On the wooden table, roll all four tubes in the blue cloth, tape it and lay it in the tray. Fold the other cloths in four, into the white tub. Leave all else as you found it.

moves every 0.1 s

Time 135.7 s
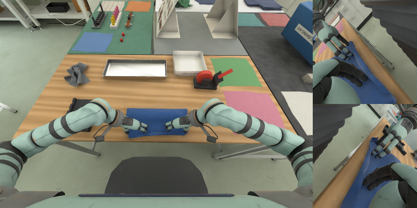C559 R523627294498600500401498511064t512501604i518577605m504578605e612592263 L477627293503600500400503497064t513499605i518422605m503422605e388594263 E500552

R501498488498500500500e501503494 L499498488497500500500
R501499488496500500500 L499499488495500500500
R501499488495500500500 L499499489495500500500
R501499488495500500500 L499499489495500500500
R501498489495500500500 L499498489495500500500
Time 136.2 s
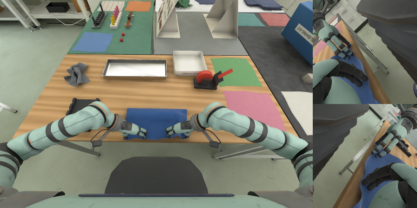C559 R523627287498600492401499511064t512501604i518577605m504578605e613592261 L476627287503600492400503497064t513499605i518422605m503422605e386593262 E500552

R501498490495500500500 L499498490496500500500
R501499491496500500500 L499499492497500500500
R501499493497500500500 L499499494497500500500
R501499495 L500498495
R500499497499500500500 L500499497499500500500
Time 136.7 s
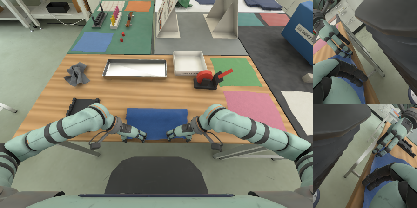C559 R524627283498599487401499511064t512501604i518577605m504578605e614591260 L476627283503599487400502496064t513499605i518422605m503422605e385592261 E500552

hold
hold
L500498499
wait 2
R500495500 L500496500
R500491502 L500491502
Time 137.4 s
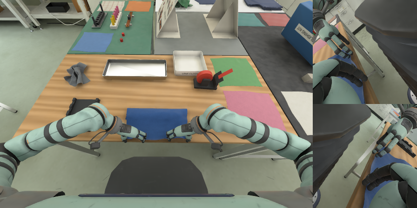C559 R524626284498599486401499511064t512501604i518577605m504578605e614591261 L476626283503599486400502496064t513499605i518422605m503422605e385592261 E500552

R500485505 L500485505
R500480507 L500481507500499500500e500493510
R500483509502504502500 L500483510502495498500
R500489510504509505500 L500489511504491495500
R500493510505512506500 L500494511505488494500
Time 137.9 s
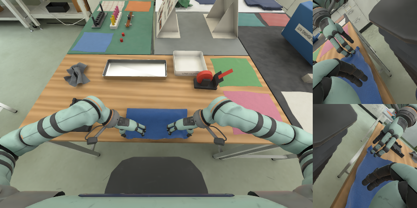C559 R523619288493599489402495518064t512501604i518577605m504578605e616587263 L476619288507599489401506489064t513499605i518422605m503422605e384589263 E500552

R499496510506513506500 L500496511506487494500
R499498510507513507500e499515478 L500498512506487493500
R499499511507512507500e497517477 L500499512506486493500
R499500512506513506500 L500500512506486494500
R498499512506513507500 L501500512506487494500
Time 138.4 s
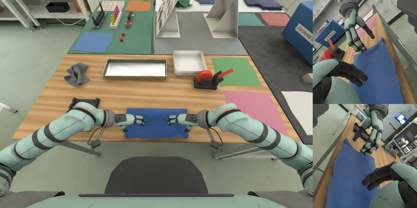C559 R523618295480598504410480540064t512501604i518577605m504578605e615594252 L476618296521598503408520466064t513499605i518422605m503422605e384595252 E500552

R499499511507513507500 L501499512506487493500
R499499510507513506500 L500499512506486493500
R499499509506512506500 L500499511506487494500
R499499509506511506500 L500499510505488495500
R499499508505509505500 L501499508504490496500
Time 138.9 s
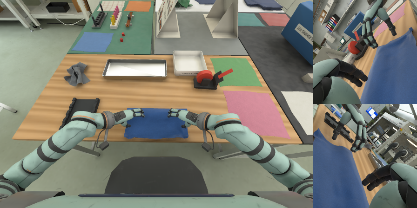C559 R522618302471593521425464556064t512501604i518577605m504578605e610603240 L477618303530594519423535447064t513499605i518422605m503422605e389604240 E500552

R499499506504507503500 L501499506503493497500e513513485
R499500503502505502500 L500499504503495498500e510509489
R500499501501503501500 L500499502502497499500e506505493
R500499501 L500499500501499499500
R500499500
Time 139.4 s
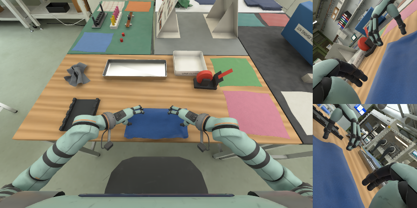C558 R521618305470592526431460560064t512501604i518577605m504578605e606607236 L477618306532591525429541443064t513499605i518422605m503422605e394608236 E500552

hold
hold
hold
Lt514493501i501493498m500497500
Lt538472495i502479493m500488500
Lt548449481i503469486m500467494
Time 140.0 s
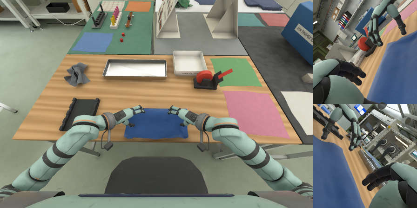C558 R521618305470592526431460560064t512501604i518577605m504578605e606607235 L477618306532591525429541443061t537486605i519410602m503415606e394608235 E500552

Lt533434465i504467481m501460487
Lt501437461i503480486m501467484
Li501490492
Lt483479487i501494494m500491492
Lt492493496
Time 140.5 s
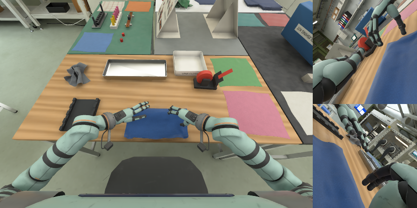C558 R521618305470592526431460560064t512501604i518577605m504578605e606607235 L477618306532591525429541443025t550415564i522381584m504375589e394608235 E500552

Ri500501500 Lt495497499m500496497
Rt514508501i500508498m500503500 Li500499498m500497497
Rt537527496i502521493m500512500
Rt547549483i503529488m500535493 Lt499499499
Rt534564467i504530483m500542485
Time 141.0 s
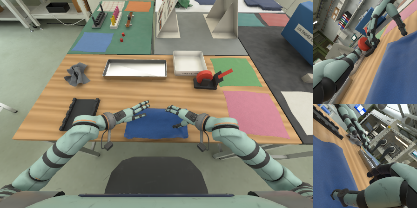C558 R521618305470592526431460560057t555532598i520601597m504601604e606607235 L477618306532591525429541443025t547413563i523380581m504371585e394608235 E500552

Rt500565460i503524482m500533484
Rt488543472i502514488
Rt486522485i501508493m500508493
Rt492508495m500505495
Rt495504498m500504496
